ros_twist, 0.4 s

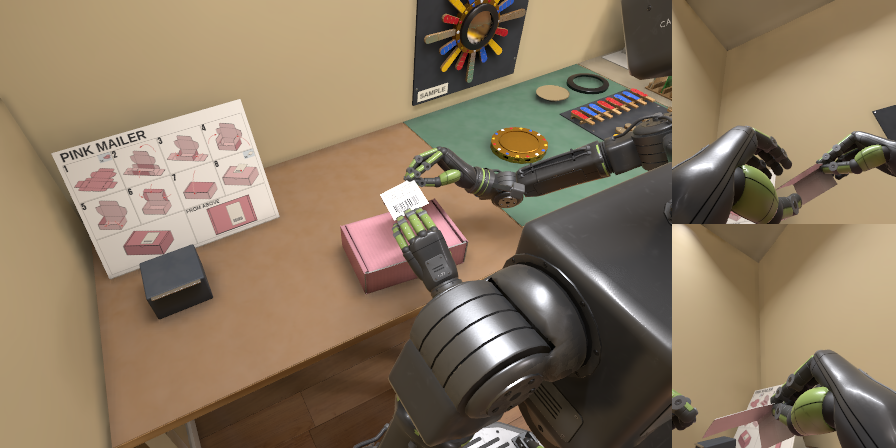R 515 -10 181, 10 98 -15, 56 6 83, 0, tips 15 42 124, 22 50 126, 4 47 124, -13 47 122, -28 49 110. L 412 36 160, 96 -21 -20, -25 -27 -93, 30, tips 15 -24 125, 21 -69 125, 4 -69 125, -13 -70 121, -27 -72 109. Base. Camera -115 400 786, 67 -25 -70, -41 -91 -8

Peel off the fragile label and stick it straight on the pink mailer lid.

right_twist: {linear: {x: 0.001, y: 0.000, z: -0.001}, angular: {x: 0.00, y: 0.00, z: 0.00}}
right_gripper: {position: 0.000}
right_thumb: {thumb_x: 0.000, thumb_y: 0.000, thumb_z: 0.000}
right_index: {index_x: 0.000, index_y: 0.000, index_z: 0.000}
right_middle: {middle_x: 0.000, middle_y: 0.000, middle_z: 0.000}
right_ring: {ring_x: 0.000, ring_y: 0.000, ring_z: 0.000}
right_little: {little_x: 0.000, little_y: 0.000, little_z: 0.000}
left_twist: {linear: {x: 0.083, y: -0.008, z: 0.012}, angular: {x: 0.04, y: -0.04, z: -0.04}}
left_gripper: {position: 0.030}
left_thumb: {thumb_x: 0.000, thumb_y: 0.000, thumb_z: 0.000}
left_index: {index_x: 0.000, index_y: 0.000, index_z: 0.000}
left_middle: {middle_x: 0.000, middle_y: 0.000, middle_z: 0.000}
left_ring: {ring_x: 0.000, ring_y: 0.000, ring_z: 0.000}
left_little: {little_x: 0.000, little_y: 0.000, little_z: 0.000}
cmd_vel: {linear: {x: 0.000, y: 0.000}, angular: {z: 0.000}}
